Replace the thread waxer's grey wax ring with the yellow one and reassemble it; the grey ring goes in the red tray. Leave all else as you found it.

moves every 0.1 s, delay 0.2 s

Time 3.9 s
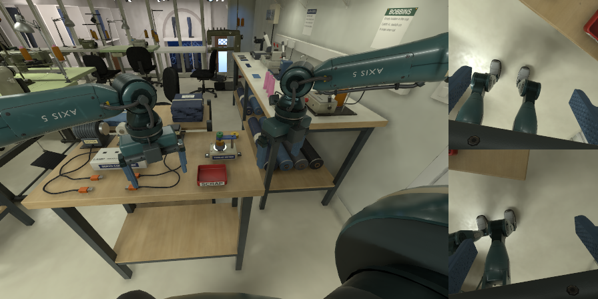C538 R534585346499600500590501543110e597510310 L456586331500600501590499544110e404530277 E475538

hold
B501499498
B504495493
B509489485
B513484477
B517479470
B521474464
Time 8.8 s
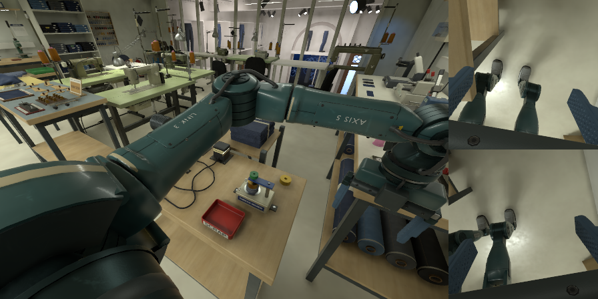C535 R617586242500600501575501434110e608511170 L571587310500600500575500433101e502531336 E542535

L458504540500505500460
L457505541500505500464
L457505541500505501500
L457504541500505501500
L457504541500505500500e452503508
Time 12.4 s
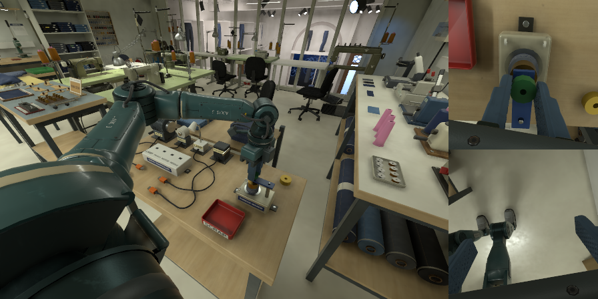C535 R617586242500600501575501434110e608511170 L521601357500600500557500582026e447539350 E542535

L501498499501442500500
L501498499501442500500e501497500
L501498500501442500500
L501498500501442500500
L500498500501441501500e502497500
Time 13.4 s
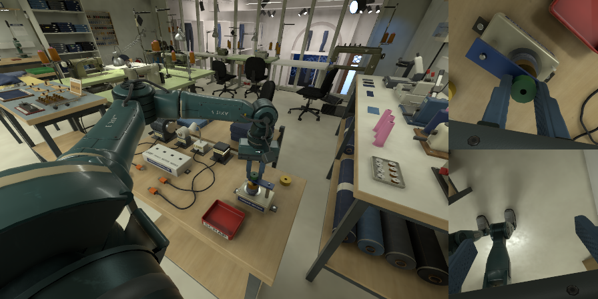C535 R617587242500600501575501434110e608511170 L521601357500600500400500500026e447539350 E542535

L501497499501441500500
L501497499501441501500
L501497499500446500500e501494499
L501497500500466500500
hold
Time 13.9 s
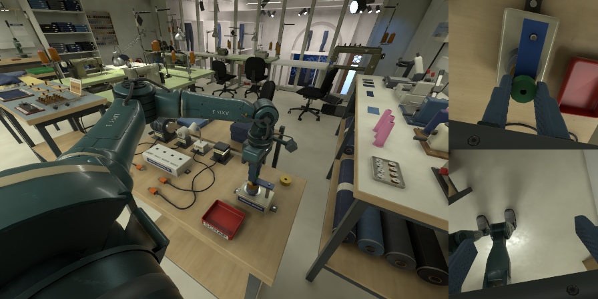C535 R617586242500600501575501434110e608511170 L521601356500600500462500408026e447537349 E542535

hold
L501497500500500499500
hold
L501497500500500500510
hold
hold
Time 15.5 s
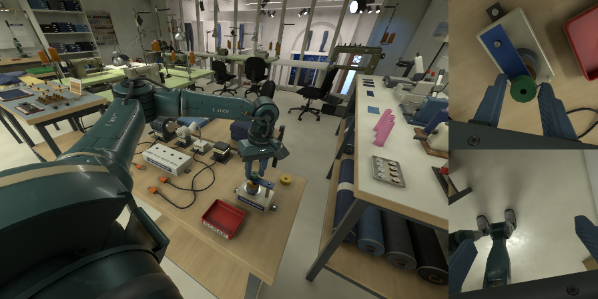C535 R617586242500600501575501434110e608511170 L521600356500600500402500482036e447538350 E542535

L500501500500558500500
L500501500500559500500
L500500500499558500500e501499500
L500500500499558500500
L500500500499558500500
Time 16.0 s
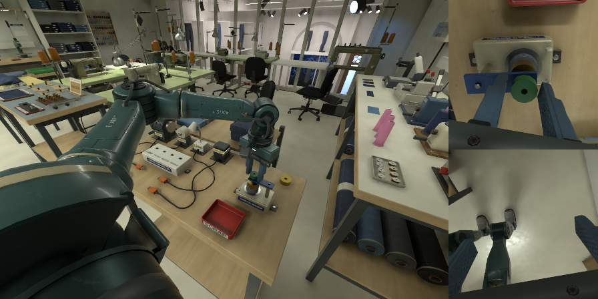C535 R617586242500600501575501434110e608511170 L521600356500600500439500580036e447539350 E542535

L500501500499558500500
L500500501499558499500
L500500500499558499500e500500500
L500500499499558500500
L500500500499559500500
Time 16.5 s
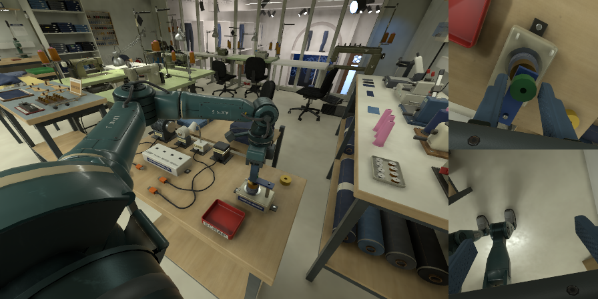C535 R617586242500600501575501434110e608511170 L521600357500600500542500591036e447540350 E542535

L500501500499559500500
L500501500499558500500e501500500
L500500500499558500500
L500500500499558499500
L500500500499558499500
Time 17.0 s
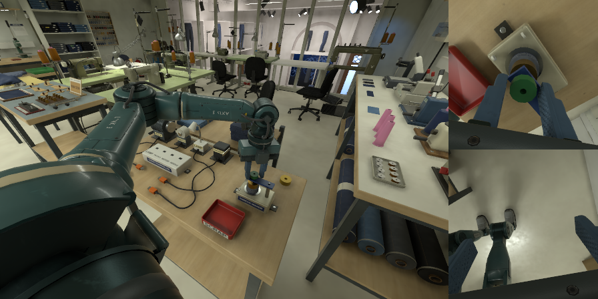C535 R617586242500600501575501434110e608511170 L521601357499600500600501504036e447540350 E542535

L500500500500555500500e501498500
L500500500500534500500
L500500500500512500500
hold
hold
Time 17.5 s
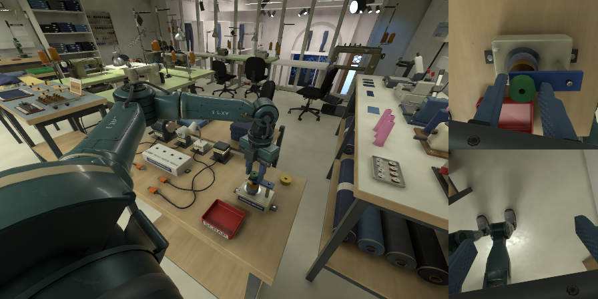C535 R617586242500600501575501434110e608511170 L521600357500600500569500428036e447540350 E542535

L500500500500500500464
hold
hold
hold
L501500500500496500500
L501499500500476500500
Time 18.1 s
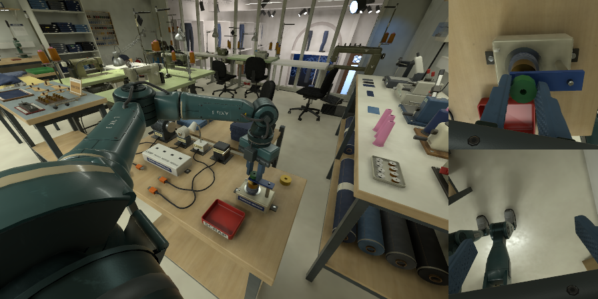C535 R617586242500600501575501434110e608511170 L521601357500600500569500428027e447540350 E542535

L501499500500454500500
L501499500501443500500
L501498500501441500500e501497500
L501498500501442500500
L501498500501442501500
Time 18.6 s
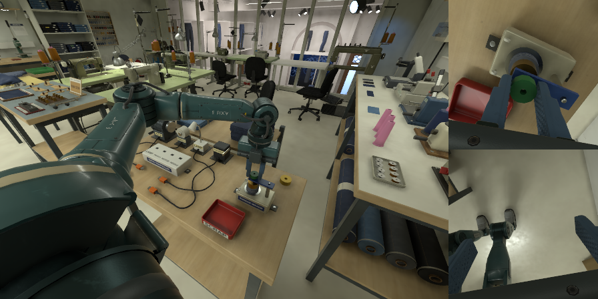C535 R617586242500600501575501434110e608511170 L521601357500600500597500477027e447540350 E542535

L500498500501442501500
L500498500501441501500e502496500
L500498500501441501500
L500498500501442501500
L500498500501442501500
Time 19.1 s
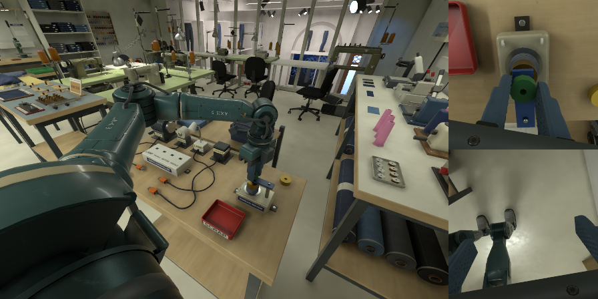C535 R617586242500600501575501434110e608511170 L521601357500600499566500575027e446540350 E542535

L500498500501441501500e502496500
L500498500501442501500
L500498499502441501500
L500498499502441501500
L500498499501442501500e500494499
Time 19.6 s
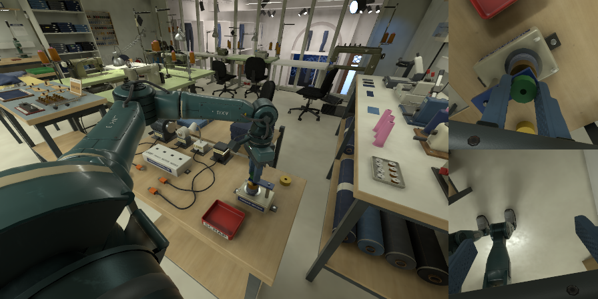C535 R617587242500600501575501434110e608511170 L521601357500600499454501589027e447539350 E542535

L500498499501442501500
L500497499502441501500
L500497499502441501500
L501497499501442501500
L501497499501442501500
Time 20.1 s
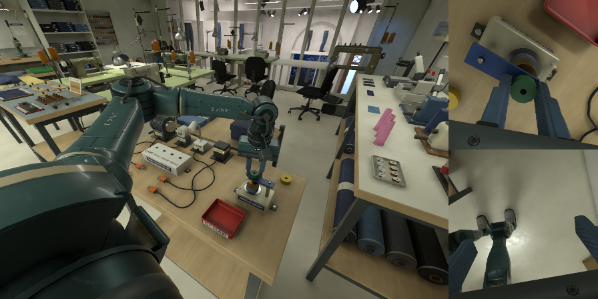C535 R617585242500600501575501434110e608511169 L521600357501600500401501510027e446537349 E542535

L501497499501442501500e502495500
L501497499500441500500
L501497499500445500500
L501497499500466500500
L501497499500488500500
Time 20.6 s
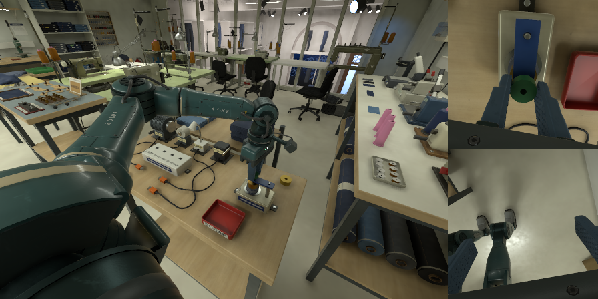C535 R617586242500600501575501434110e608511170 L521600357500600500445500417027e447537349 E542535

hold
hold
L501497500500500500510
L501497500500500500509
hold
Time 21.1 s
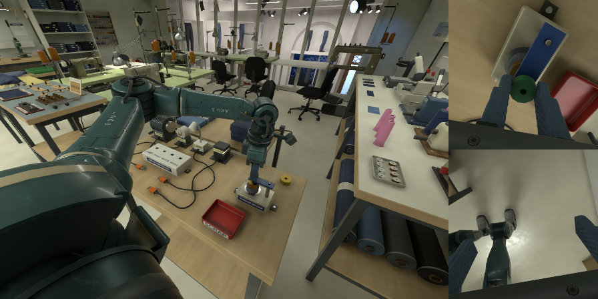C535 R617586242500600501575501434110e608511170 L521600356500600500472500404027e447537349 E542535

hold
L499501500500504500500
L499501499500525500500
L500501500500546500500e500499500
L500501500499556500500
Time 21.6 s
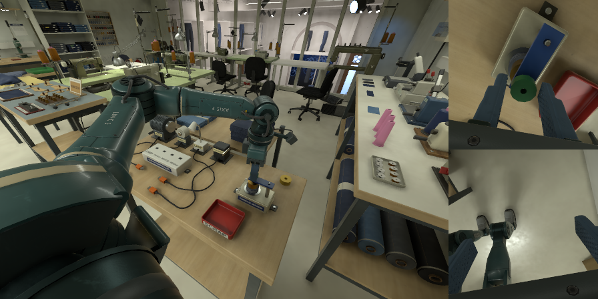C535 R617586242500600501575501434110e608511170 L521599357500600500470500404036e447537350 E542535

L500500500499558500500
L500500500499558500500
L500500500500558500500
L500500500500559500500e501499500
L500500500499558500500
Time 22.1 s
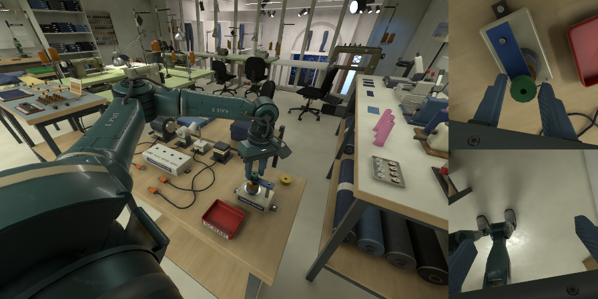C535 R617586242500600501575501434110e608511170 L521600357500600500404500472036e447538350 E542535

L500500500499558500500
L500501500499559500500
L500501500499558500500
L500500500499558499500e500500500
L500500500499559499500
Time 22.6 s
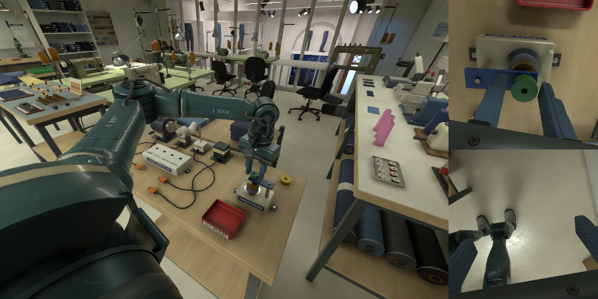C535 R617586242500600501575501434110e608511170 L521600357500600500431500573036e447539350 E542535

L500500500499559500500
L500500500499558500500
L500500500499558500500e501500500
L499501500499558500500
L500500500499559499500
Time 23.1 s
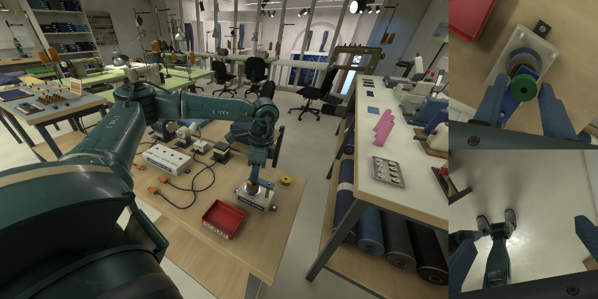C535 R617586242500600501575501434110e608511170 L521600357500600500532500595036e447540350 E542535

L500500500499559499500
L500501500499558500500e500499500
L500500500500559500500
L501500500500559500500
L500501500499559500500
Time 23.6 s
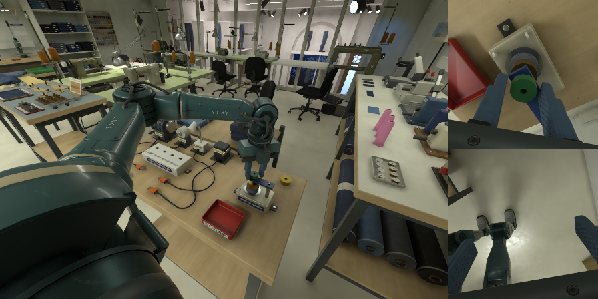C535 R617586242500600501575501434110e608511170 L521600357500600500599500515036e447540350 E542535

L500500500499554500500
L499500500499533500500
L500500500500512500500
L500500500500502500500
hold
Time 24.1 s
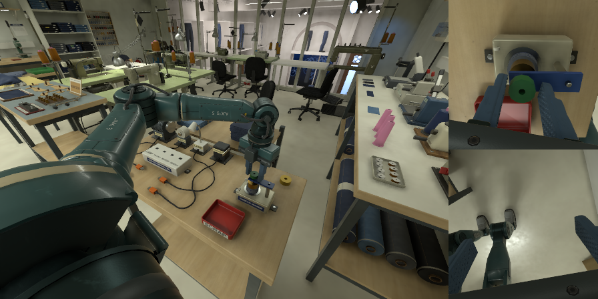C535 R617586242500600501575501434110e608511170 L521601356500600500571500429036e447541350 E542535

L500500500500500500464
hold
hold
hold
L501500499500496500500e502497500
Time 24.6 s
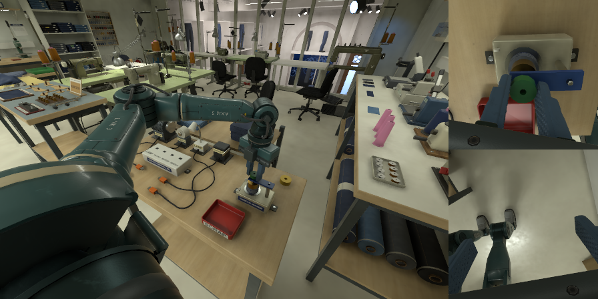C535 R617586242500600501575501434110e608511170 L521601357500600500569500428027e447541350 E542535

L501499500500476500500e502496500
L501499500501454500500
L501499500501443500500
L501498500501441500500
L501498500501442501500e502497500
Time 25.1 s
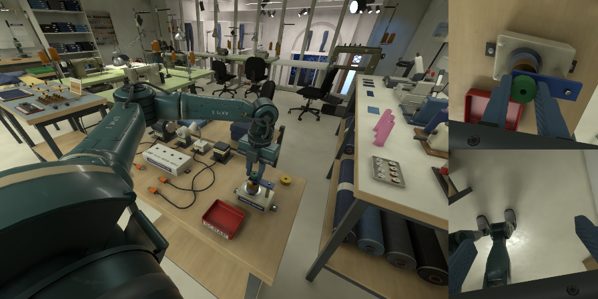C535 R617586242500600501575501434110e608511170 L521601357500600500590500456026e447540350 E542535

L501498500501442501500
L501498500501442501500
L500498500501442501500e502497500
L500498500501442501500
L501498500501442501500
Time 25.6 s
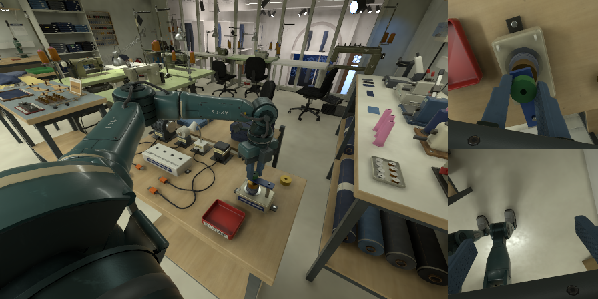C535 R617586242500600501575501434110e608511170 L521600357500600499581500559026e446540350 E542535

L501498500501441501500e502496500
L501498499501442501500
L500498499501442500500
L500498500501441500500
L500498500501442500500e502497500
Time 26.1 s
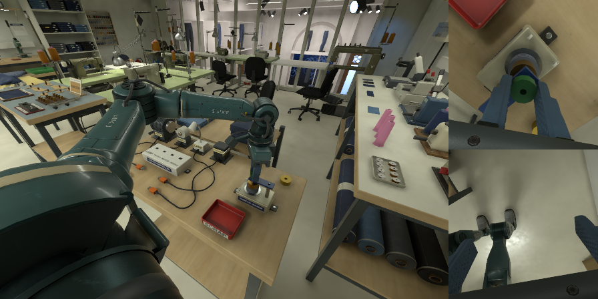C535 R617586242500600501575501434110e608511170 L521600357500600500485500599026e447539350 E542535

L500497500502442501500
L501497499502442501500
L501497499501441501500
L501497499501441500500e501494499
L500497500501442501500
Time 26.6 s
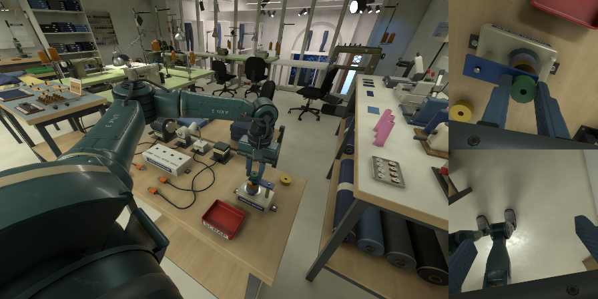C535 R617586242500600501575501434110e608511170 L521601357500600499406500533026e447539350 E542535

L500497500501442501500
L501497500501442501500
L501497500501441501500
L501497500501445501500
L501497500501466501500
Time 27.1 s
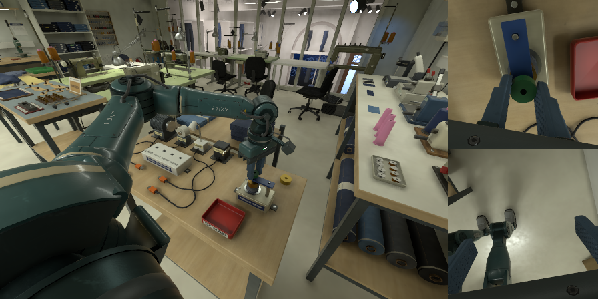C535 R617585242500600501575501434110e608511169 L521599357500600500427500431026e447536349 E542535

L501497500500487500500
hold
hold
L501497500500501500510
hold
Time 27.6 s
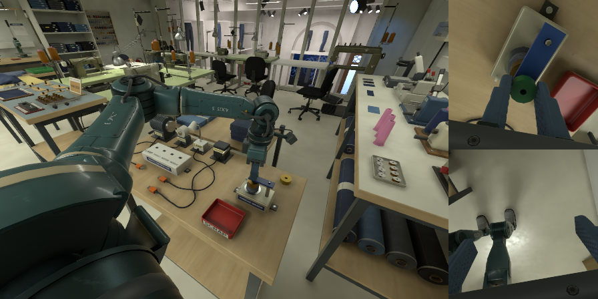C535 R617585242500600501575501434110e608511169 L521599357500600500473500404026e447536349 E542535

hold
L499501499
L499501500500504500500
L499501500500524500500e500498500
L500501500499546500500
